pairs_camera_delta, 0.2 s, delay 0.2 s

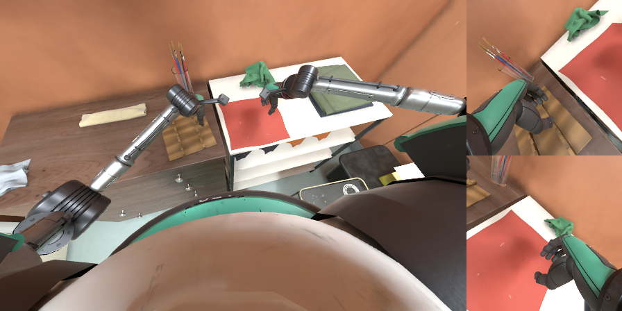R 139 -195 630, -1 43 90, -32 -85 41, 36, tips 15 21 124, 21 72 125, 4 72 125, -13 73 121, -28 75 109. L -122 -146 608, 0 43 90, 12 89 -43, 36, tips 15 -21 124, 21 -72 125, 4 -72 125, -13 -72 122, -28 -75 109. Base. Head -12 63. Camera 723, 1 -43 -90

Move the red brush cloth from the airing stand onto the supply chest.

R: position x=+45 y=-11 z=+27 rotation rx=-0.1 ry=+1.4 rz=+3.2 grip=+1 thumb thumb_x=+0 thumb_y=+0 thumb_z=+0 index index_x=+0 index_y=+0 index_z=+0 middle middle_x=+0 middle_y=+0 middle_z=+0 ring ring_x=+0 ring_y=+0 ring_z=+0 little little_x=+0 little_y=+0 little_z=+0 | L: position x=+71 y=-8 z=+27 rotation rx=-0.2 ry=-2.1 rz=-4.1 grip=-1 thumb thumb_x=+0 thumb_y=+0 thumb_z=+0 index index_x=+0 index_y=+0 index_z=+0 middle middle_x=+0 middle_y=+0 middle_z=+0 ring ring_x=+0 ring_y=+0 ring_z=+0 little little_x=+0 little_y=+0 little_z=+0 | base forward=+0 left=+0 turn_left=+0.0
